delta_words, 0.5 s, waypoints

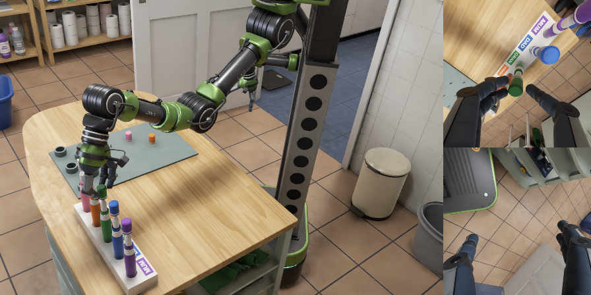R 140 1047 1794, -36 93 4, -92 -36 11, 126, tips 0 -75 146, 12 74 147, -12 74 147. L -257 755 827, 2 100 8, -32 8 -94, 28, tips 0 23 145, 12 -22 146, -12 -22 147. Base. Camera 1806, 4 59 81, 100 -6 0

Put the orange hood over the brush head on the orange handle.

R right 0 tipaway 0i500500500m500500500 L up 15 away 3 tipaway 0 open 8t500504500i500496500m500496500 B500500500
